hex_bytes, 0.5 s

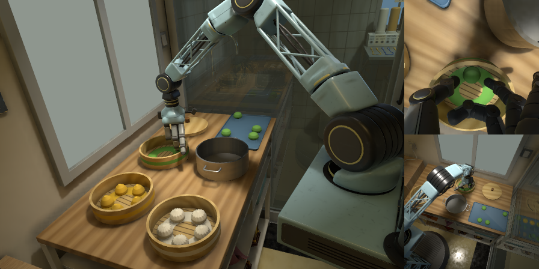R -162 583 1104, 0 100 -3, 6 -3 -100, 53, tips 0 -38 176, 30 126 156, 0 38 178, -30 -25 119. Camera 654, -4 45 89, 100 8 0

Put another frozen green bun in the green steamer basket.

C636495D87EB875B37A5B800800800800800800800800800800800800
